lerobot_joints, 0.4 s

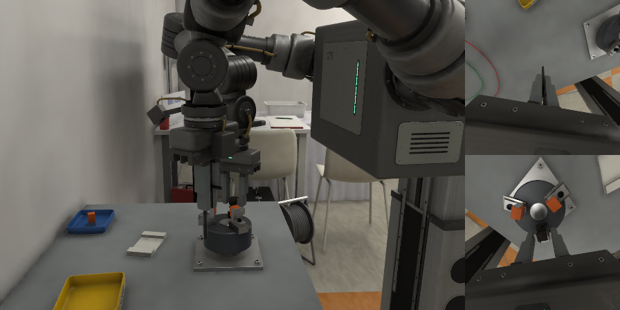R joints 102 7 -110 134 -69 -4 159, 337 -89 125, 0 -1 -100, 82 -57 0, 32. L joints 117 29 -109 128 -71 15 144, 420 190 231, 0 0 -100, -70 -71 0, 4. Torso joints 724. Base. Camera 460 784 457, -13 -96 -25, -99 13 0
{"right_j1.pos": 101.7, "right_j2.pos": 7.0, "right_j3.pos": -109.5, "right_j4.pos": 134.2, "right_j5.pos": -69.2, "right_j6.pos": -3.7, "right_j7.pos": 159.4, "right_grip.pos": 29, "left_j1.pos": 117.2, "left_j2.pos": 28.9, "left_j3.pos": -109.1, "left_j4.pos": 128.4, "left_j5.pos": -71.0, "left_j6.pos": 15.4, "left_j7.pos": 143.6, "left_grip.pos": 4, "t1.pos": 724.4, "forward.pos": 0.0, "left.pos": 0.0, "turn_left.pos": 0.0}

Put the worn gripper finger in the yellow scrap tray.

{"right_j1.pos": 101.4, "right_j2.pos": 6.9, "right_j3.pos": -109.7, "right_j4.pos": 134.2, "right_j5.pos": -69.2, "right_j6.pos": -4.1, "right_j7.pos": 159.9, "right_grip.pos": 0, "left_j1.pos": 117.2, "left_j2.pos": 28.9, "left_j3.pos": -109.1, "left_j4.pos": 128.4, "left_j5.pos": -71.0, "left_j6.pos": 15.4, "left_j7.pos": 143.6, "left_grip.pos": 0, "t1.pos": 724.4, "forward.pos": -0.1, "left.pos": 0.0, "turn_left.pos": 0.0}
